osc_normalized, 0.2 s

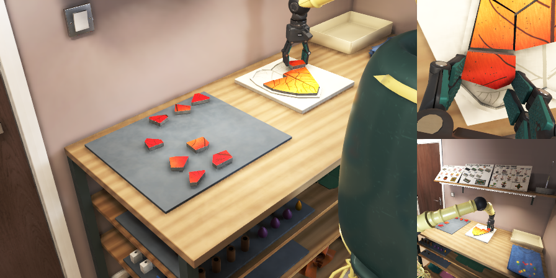R 803 -603 53, 0 -1 -100, 58 81 0, 67. Base. Camera -217 861 855, 60 -57 -56, -70 -71 -3

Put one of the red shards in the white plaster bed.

[-0.016, 0.006, -0.025, 0.000, 0.000, 0.000, -0.05, 0.000, 0.000, 0.000]
